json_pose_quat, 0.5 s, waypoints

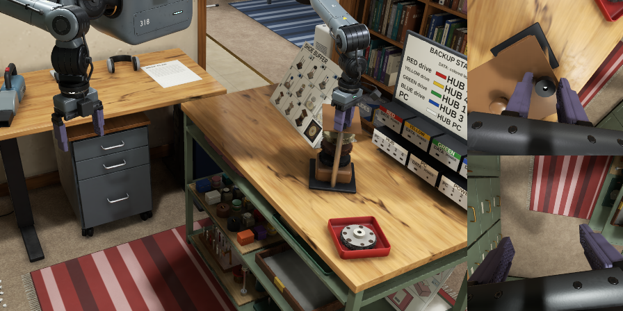R 300 -463 394, 0 0 -100, 0 100 0, 94. L 604 284 257, 0 0 -100, -6 -100 0, 36. Base. Camera 1340 -1090 1099, -55 64 -54, 74 67 3
{"right": {"position": [0.300, -0.463, 0.394], "rotation": [0.000, 0.000, -1.000, 0.000], "gripper": 0.094}, "left": {"position": [0.604, 0.284, 0.257], "rotation": [0.001, 1.000, -0.028, 0.000], "gripper": 0.036}, "base": [0.000, 0.000, 0.000]}

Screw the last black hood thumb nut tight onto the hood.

{"left": {"position": [0.604, 0.284, 0.256], "rotation": [0.001, 0.845, 0.535, 0.000]}}
